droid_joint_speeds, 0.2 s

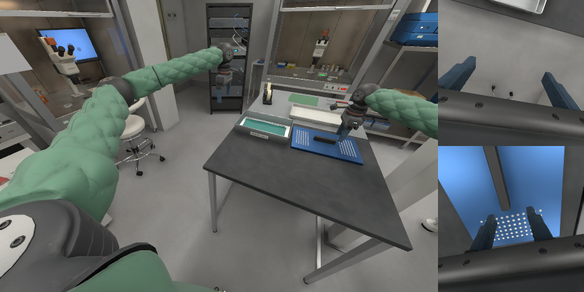R joints 89 35 -89 74 89 -89 -54, 954 -233 825, -1 0 -100, 100 5 -1, 50. L joints 92 49 -81 82 90 -100 -57, 897 383 941, 0 -1 -100, -100 0 0, 110. Torso joints 503. Base. Camera 141 39 1272, 69 34 -64, 44 -90 0

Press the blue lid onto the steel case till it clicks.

[0.00, 0.00, 0.00, 0.00, 0.00, 0.00, 0.00, 0.54, 0.00, 0.00, 0.00, 0.00, 0.00, 0.00, 0.00, 0.00, 0.000, 0.000, 0.000, 0.00]
